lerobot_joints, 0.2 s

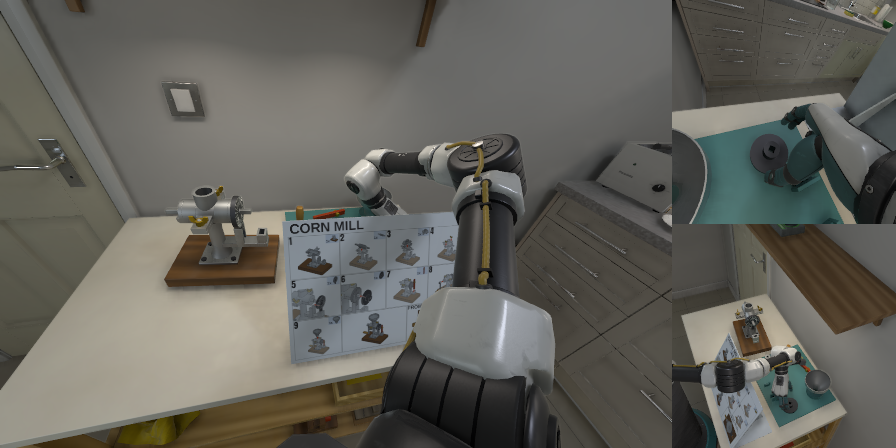R joints -25 108 69 -93 93 -19, 294 -665 77, 6 -30 -95, -98 -17 -1, 80, tips 15 -1 124, 24 94 126, 6 95 125, -10 40 66, -21 39 60. Torso joints 260. Base. Head -52 34. Camera 100 -76 549, 45 -64 -62, -78 -62 8
{"j1.pos": -25.2, "j2.pos": 108.2, "j3.pos": 69.4, "j4.pos": -93.2, "j5.pos": 92.6, "j6.pos": -19.2, "grip.pos": 83, "thumb_x.pos": 15.0, "thumb_y.pos": -0.9, "thumb_z.pos": 124.1, "index_x.pos": 24.0, "index_y.pos": 93.7, "index_z.pos": 125.6, "middle_x.pos": 6.2, "middle_y.pos": 94.6, "middle_z.pos": 125.3, "ring_x.pos": -10.1, "ring_y.pos": 39.9, "ring_z.pos": 65.8, "little_x.pos": -21.3, "little_y.pos": 38.9, "little_z.pos": 59.8, "t1.pos": 259.7, "forward.pos": 0.0, "left.pos": 0.0, "turn_left.pos": 0.0, "pan.pos": -51.6, "tilt.pos": 34.3}

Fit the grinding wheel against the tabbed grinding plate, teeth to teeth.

{"j1.pos": -25.8, "j2.pos": 108.4, "j3.pos": 69.2, "j4.pos": -93.4, "j5.pos": 92.4, "j6.pos": -19.1, "grip.pos": 84, "thumb_x.pos": 15.0, "thumb_y.pos": -0.8, "thumb_z.pos": 124.1, "index_x.pos": 24.0, "index_y.pos": 93.7, "index_z.pos": 125.2, "middle_x.pos": 6.3, "middle_y.pos": 94.6, "middle_z.pos": 125.3, "ring_x.pos": -10.2, "ring_y.pos": 40.4, "ring_z.pos": 65.4, "little_x.pos": -21.4, "little_y.pos": 39.4, "little_z.pos": 59.1, "t1.pos": 259.7, "forward.pos": 0.1, "left.pos": 0.0, "turn_left.pos": 0.0, "pan.pos": -51.6, "tilt.pos": 34.3}
